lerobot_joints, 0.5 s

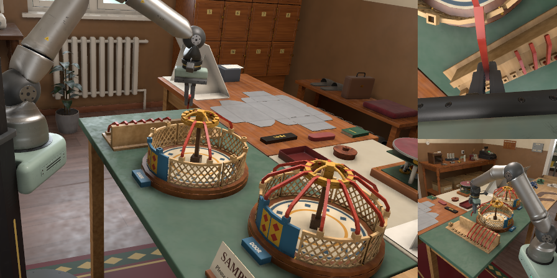R joints 29 32 -30 94 18 59 100, 380 -420 143, 0 0 -100, -25 97 0, 6. Torso joints 485. Base. Camera -963 -712 596, 91 14 -39, 19 -98 10
{"j1.pos": 29.4, "j2.pos": 32.0, "j3.pos": -30.0, "j4.pos": 93.9, "j5.pos": 18.3, "j6.pos": 58.9, "j7.pos": 100.4, "grip.pos": 5, "t1.pos": 484.5, "forward.pos": 0.0, "left.pos": 0.0, "turn_left.pos": 0.0}

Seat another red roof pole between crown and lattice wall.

{"j1.pos": 39.7, "j2.pos": 37.6, "j3.pos": -34.9, "j4.pos": 84.3, "j5.pos": 22.7, "j6.pos": 65.2, "j7.pos": 106.0, "grip.pos": 0, "t1.pos": 484.5, "forward.pos": 0.1, "left.pos": 0.0, "turn_left.pos": 0.0}
